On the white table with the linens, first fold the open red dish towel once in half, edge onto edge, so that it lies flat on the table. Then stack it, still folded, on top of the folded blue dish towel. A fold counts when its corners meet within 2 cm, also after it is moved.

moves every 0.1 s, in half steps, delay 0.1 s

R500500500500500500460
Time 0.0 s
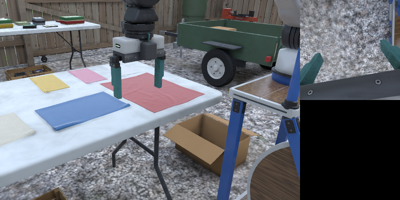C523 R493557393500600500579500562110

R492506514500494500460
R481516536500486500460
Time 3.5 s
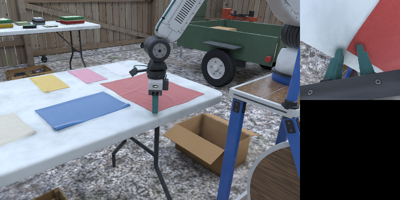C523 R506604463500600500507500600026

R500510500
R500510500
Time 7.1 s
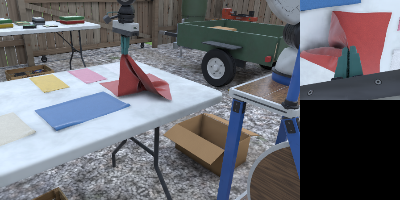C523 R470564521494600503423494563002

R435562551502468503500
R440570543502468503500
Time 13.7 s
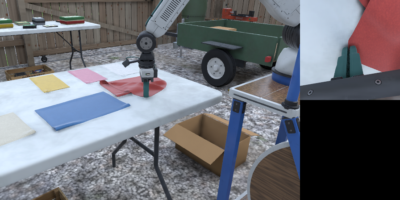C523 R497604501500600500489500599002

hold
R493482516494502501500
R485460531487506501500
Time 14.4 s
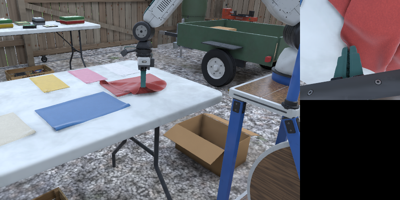C523 R493594513499599486496514599002

R486480584479510500500
R490486588479510500500
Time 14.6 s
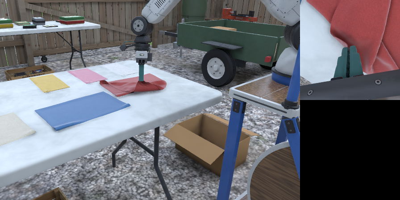C523 R490591525498597476500524597002

R493490589479510500500
R497494589480510502500
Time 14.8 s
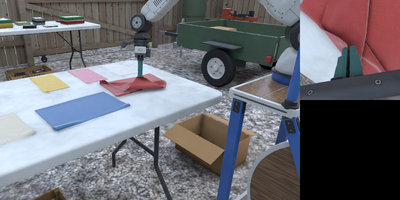C523 R490590532497596471503530595002

R504498588480510502500
R508500587479510500500
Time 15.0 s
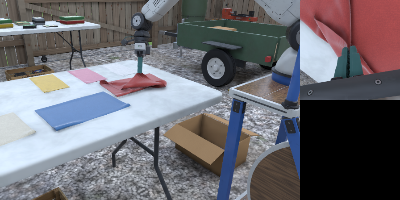C523 R490590542495593464506537593002

R511504588479510500500
R515508588480508502500
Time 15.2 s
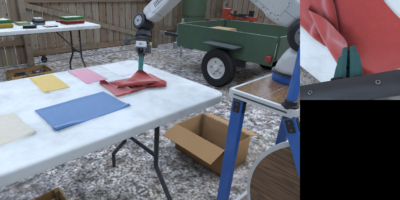C523 R491590552494590456510544589002

R520514585480508502500
R524520583484508500500
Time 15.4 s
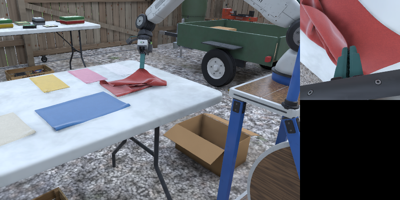C523 R493591564491585448513552584002

R529528580491504500500
R532536576
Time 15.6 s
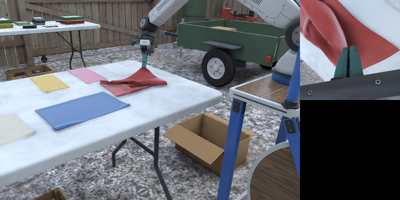C523 R495593571490583445514555582002

R528538558
R521534537
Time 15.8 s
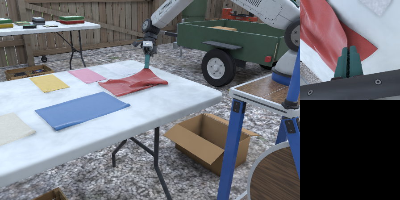C523 R499598579490583445514556582002

R512520516
hold
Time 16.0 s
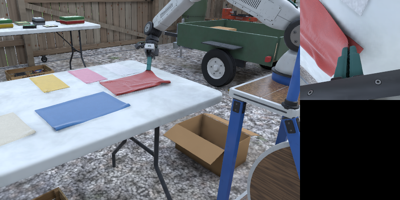C523 R501601582490583445514556582002

R500500500
hold
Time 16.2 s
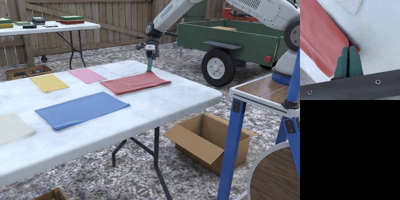C523 R501601582490583445514556582002

R500500500500500500512
hold
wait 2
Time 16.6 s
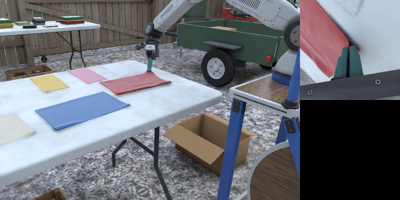C523 R501601582490583445514556582015

hold
hold
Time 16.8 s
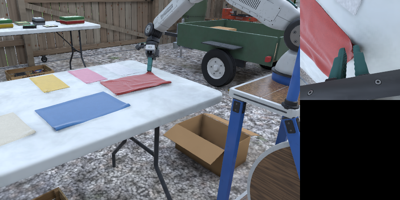C523 R501601582490583445514556582014

R500500500503500498504
R499500503517500497500
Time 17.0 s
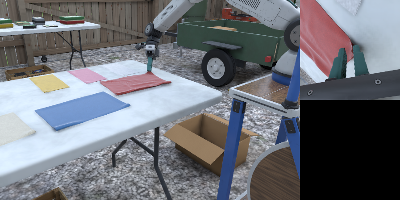C523 R501601582491584446514555582018

R501500506529500495500
R502500508537500493500
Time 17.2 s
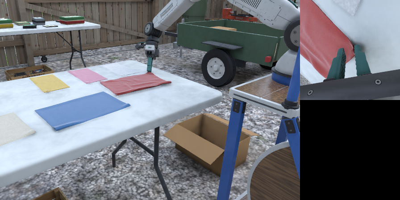C523 R501601583492589455515546588018

R502504508540500493500
R501504511540500493500
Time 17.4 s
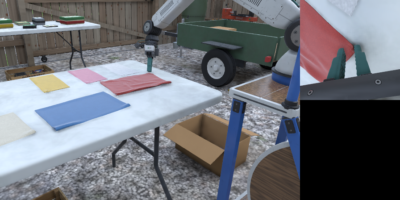C523 R501602584495596473516528595018

R502506512537500493500
R502506512537500493500
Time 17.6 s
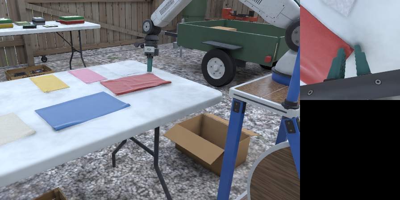C523 R502603585497598483517517597018

R501504513536500494500
R503502517523500496500
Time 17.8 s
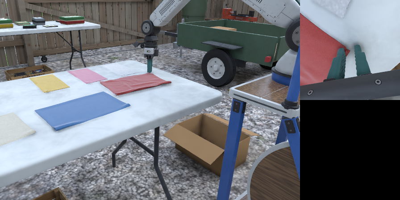C523 R502603587499600496517504598018

R505500520
R506500522
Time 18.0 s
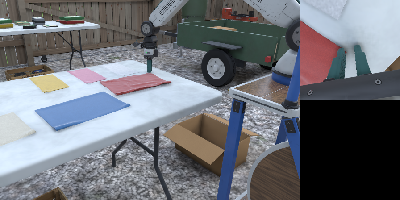C523 R502603589500600500517500598018

R504496519
R495482496500498500500
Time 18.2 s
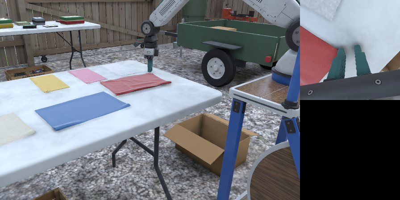C523 R503603591500600500517500599018

R485464465500494500500
R474460434500486500500
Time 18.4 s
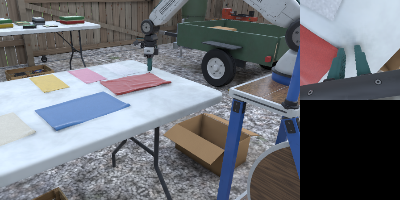C523 R501599587500600500515500599018

R467466413500478500511
R461474403500474500500
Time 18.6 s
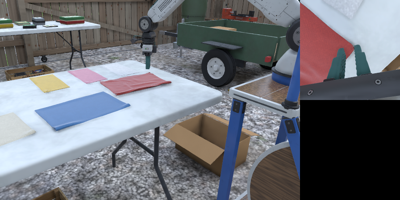C523 R496595575500600500504500600018

R461480403500474500500
R463486402500474500500
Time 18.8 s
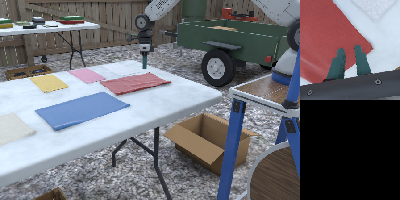C523 R493593567500600500497500600029

R462490400500474500500
R460492401500474500500
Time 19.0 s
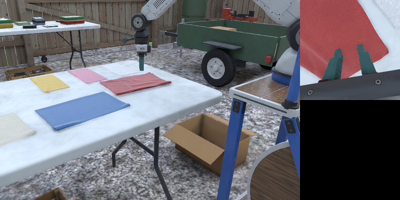C523 R489592556500600501487499599029

R460496401500474500500
R460498401498474501500
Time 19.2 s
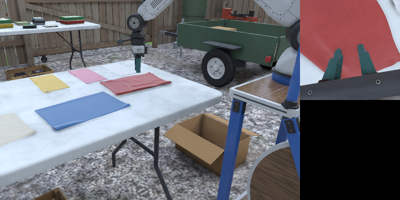C523 R484591545500600501477499597029

R461500398498474501500
R462502400500474500500
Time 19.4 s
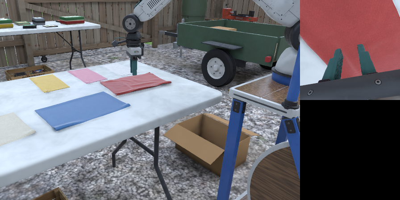C523 R480591534500600500468499595029

R462506400500474500500
R460512401499474498500
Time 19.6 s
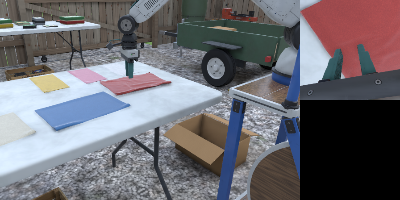C523 R476592523500600501458499591029

R462516404499474498500
R470520423498482501500
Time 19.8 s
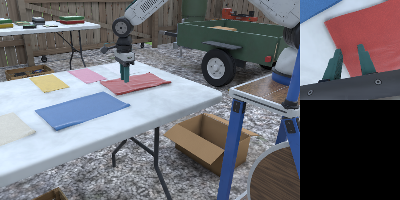C523 R471594512501600501449500586029

R479520443499490503500
R488512470
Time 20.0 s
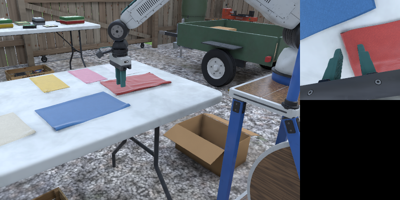C523 R469597505500600501445499584029

R497504490500498500500
R500500500
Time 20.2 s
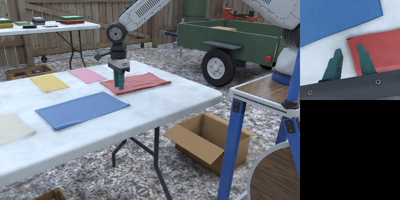C523 R469597505500600501445499584029

hold
R501502502
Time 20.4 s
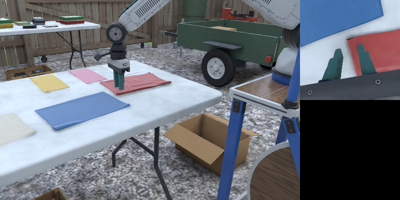C523 R468597505500600501445500583029

R504512502
R505526504
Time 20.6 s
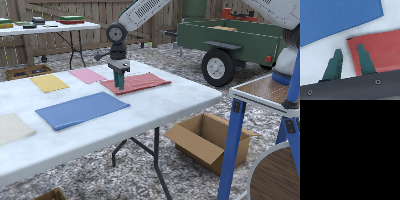C523 R469598505500600501445500583029

R504530502
R502528503
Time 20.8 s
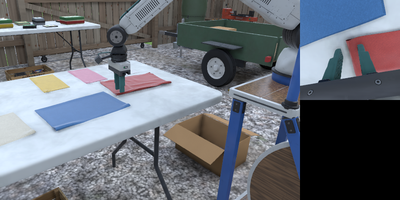C523 R469601505500600501445500583029

R501522502
R501514502500498500490
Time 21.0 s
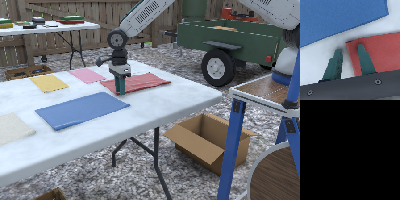C523 R469604505500600501445500583029

R498506504
R497506506500500500481
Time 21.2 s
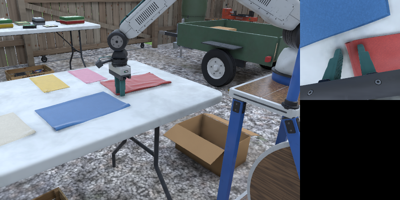C523 R469604506500600501444499583029

R495504507
R496504509499500498475
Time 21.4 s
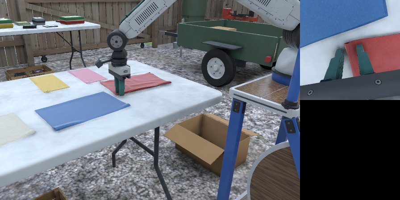C523 R468604507500600501445499583011

R496506509
R496506509500500500500
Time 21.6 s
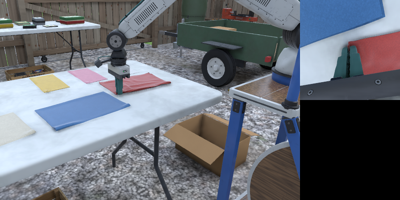C523 R468604507500600500444500583003

hold
hold
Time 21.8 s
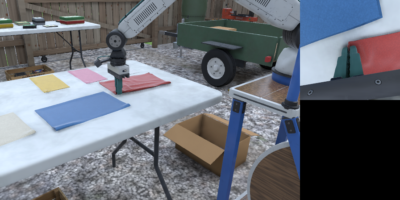C523 R468604508500600500444500583003

hold
R482490489499500503500
R464474472498498505500
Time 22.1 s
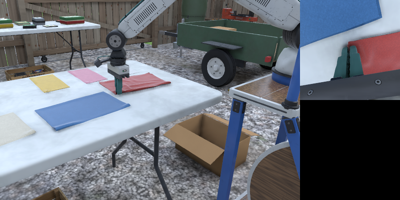C523 R466603507499600500444499583003

R448468456498496508500
R437472446497496511500
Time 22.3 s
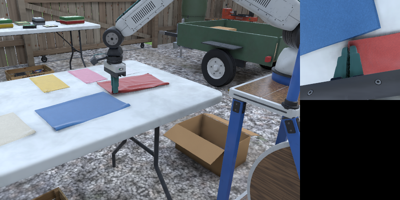C523 R460600502496600499443498582003

R433480442498496513500
R432488437498496513500
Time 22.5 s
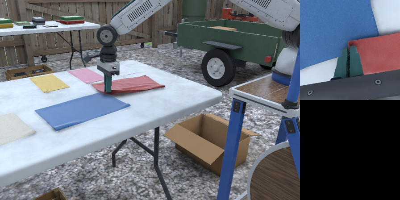C523 R453598496492600499442497581003

R431492435498494513500
R433496434495494512500
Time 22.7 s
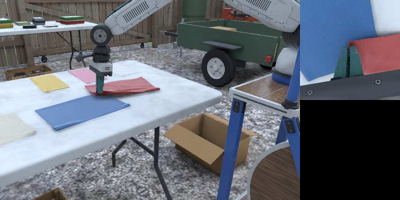C523 R446597489488599498441494580003

R435498433495496512500
R438498432498496513500
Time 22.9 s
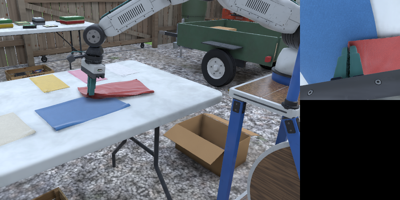C523 R438597482484599496439494579003

R441498428498496513500
R444500426498496513500
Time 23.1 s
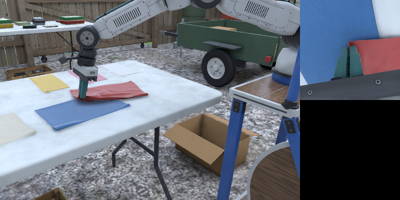C523 R432596474479598495439491578003

R453502421498496513500
R463500415496496514500
